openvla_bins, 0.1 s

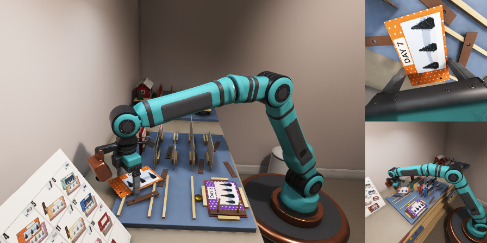R -186 205 781, -5 92 39, 64 32 -70, 104. Base. Camera 532, 5 -92 -38

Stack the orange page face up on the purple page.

128 125 127 128 128 128 228 128 128 128
